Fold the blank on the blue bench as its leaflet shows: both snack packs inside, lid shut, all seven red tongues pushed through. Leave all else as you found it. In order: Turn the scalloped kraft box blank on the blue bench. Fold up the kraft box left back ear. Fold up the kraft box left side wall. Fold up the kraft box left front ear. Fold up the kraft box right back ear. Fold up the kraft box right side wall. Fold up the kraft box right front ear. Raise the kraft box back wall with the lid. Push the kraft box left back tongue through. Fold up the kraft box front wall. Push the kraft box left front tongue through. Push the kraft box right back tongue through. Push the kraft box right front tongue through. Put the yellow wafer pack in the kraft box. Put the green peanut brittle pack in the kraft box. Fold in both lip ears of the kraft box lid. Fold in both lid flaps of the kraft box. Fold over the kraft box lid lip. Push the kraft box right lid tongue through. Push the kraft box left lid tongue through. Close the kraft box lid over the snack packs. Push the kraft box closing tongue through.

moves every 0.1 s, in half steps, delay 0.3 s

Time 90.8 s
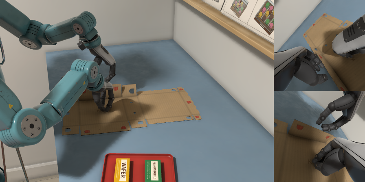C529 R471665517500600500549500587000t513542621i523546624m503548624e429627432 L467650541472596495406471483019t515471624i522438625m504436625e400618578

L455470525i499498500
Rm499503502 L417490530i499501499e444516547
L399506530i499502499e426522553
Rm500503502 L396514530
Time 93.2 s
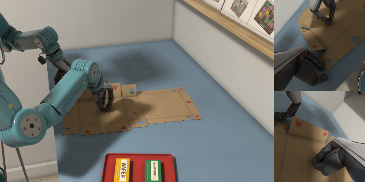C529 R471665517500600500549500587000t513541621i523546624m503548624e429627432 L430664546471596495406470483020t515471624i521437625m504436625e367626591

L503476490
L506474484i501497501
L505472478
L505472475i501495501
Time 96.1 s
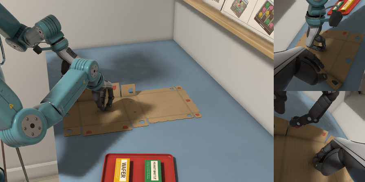C529 R471663517500600499550501587000t513539621i524552626m503552625e429627432 L442649531485599503403485517013t515468624i521439626m504439626e383624587

R539472460491546508500i498502499 L554514480495532488500t500495500m500506500
R541474458489544509500t501501501i498500499 L554514480495532488500t500495500
R551482452490542512500 L554514480495532488500t500495500
R563492444493542515500i499499500 L555514481495530488500t500495499i499503499m500502499
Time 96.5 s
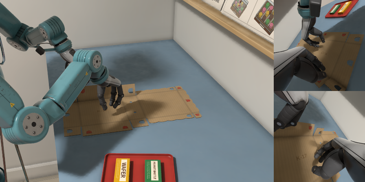C529 R477657509493600495572508568022t513527623i524566627m504564625e431626433 L447650530488599503404488527002t516463624i522447626m504446626e384623587

R572500440493540518500 L549520486495524490500t501487494i498510496m500504497
R573508439491536516500t501501500 L539528488497516495500t500494497i499505498m500502498
R560530448494528510500i500499499 L532534490498508496500t500497499i500503499m500500499
R541548461496518507500 L526536494m500500501
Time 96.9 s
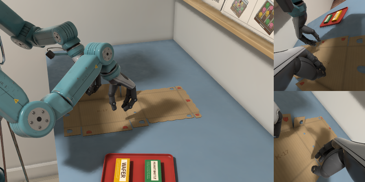C529 R488653499482598493589519541022t514528624i522565626m504564625e435623436 L459653526497600501413497549000t515459625i522449626m504450626e389621586

R521536478 L514524496t501497499
R508514494 L504510498
hold
Lm500500499
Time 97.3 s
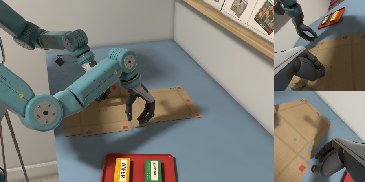C529 R500659488471595494593530521020t515529624i521564625m504564625e440619437 L467660524500600500417500555000t515459624i521449625m504450625e392621583

hold
hold
hold
L499498502
hold
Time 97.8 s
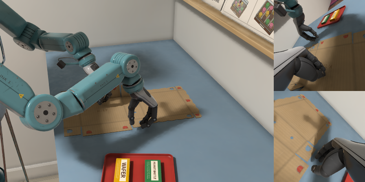C529 R501660487471595494593530520020t515529624i521564625m504564625e440618437 L467661523500600500417500555000t515459624i521449625m504451624e392621583

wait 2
L501516498
L500528497
L500524497500502500500
L500514500
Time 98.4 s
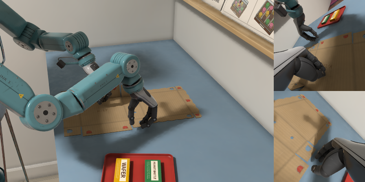C529 R501660487471595494593530520020t515529624i521564625m504564625e440619437 L467661523500600500417500555000t515459624i521449625m504451624e392621583

L500510500
L499512502t501492497i499505498m500502499
Lt502481492i499513494m501506497
R500502500 Lt504470486i498520490m501509495
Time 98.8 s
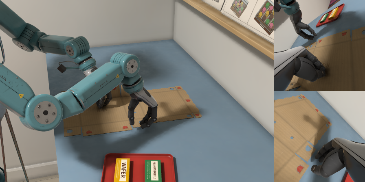C529 R501660487471595494593530520020t515529624i521564625m504564625e440619437 L467665523500600500417501556000t515459624i521449625m504451624e391622582

L500512500t504471486
hold
hold
R502516501
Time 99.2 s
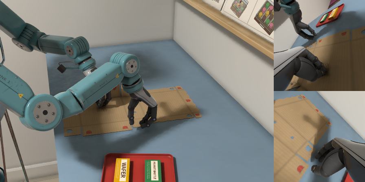C529 R501660487471595494593530520020t515529624i521564625m504564625e440619437 L467665523501600499417501556000t515456623i523452625m505452624e391622582

R502528501
R499522504
R499508507
R499502510
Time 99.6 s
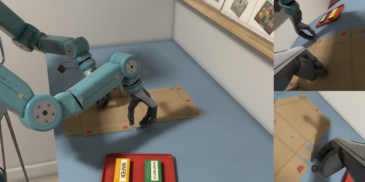C529 R501661487471595494593530520020t515529624i521564625m504564625e440619437 L467665523501600499417501556000t513456623i521452625m505452624e391622582

R499500510
R499500510i500501501
R499500510
R499494510i500501501
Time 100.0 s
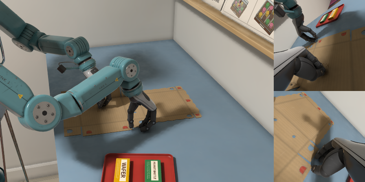C529 R501664489471595494593530520020t515529624i521563625m504564625e439619438 L467665523501600499417501556000t513456623i521452625m505452624e391622582

R498486509
R498480509e507494495
R498476512e512490492
R497474516i500499499e515486494
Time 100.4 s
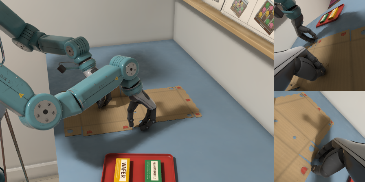C529 R501664490471595493593530520020t515529624i521565626m504564625e439619439 L467665523501600499417501556000t513456623i521452625m505452624e391622582

R496472523i501499499e513486503
R494474526i501499499
R493476530
R493484533
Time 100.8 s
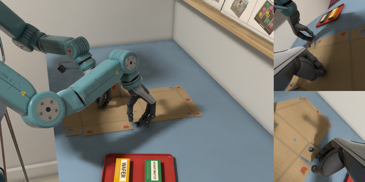C529 R500659491471596493593529520021t515529624i520565626m504564625e442617438 L468665523501600500417501556000t513456623i521452625m505452624e391622582

R493490536
R493498536500500500500
R492506538
R493512536
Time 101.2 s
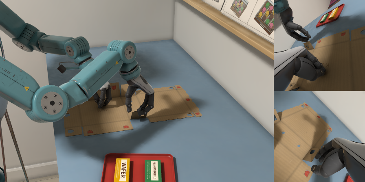C529 R499654497471596494593530520020t515529624i521564625m504564625e443615442 L467665523501600499417501556000t513456623i521452625m505452624e391622582

R496516533i500501501
R497522529
R496520523
R499488510
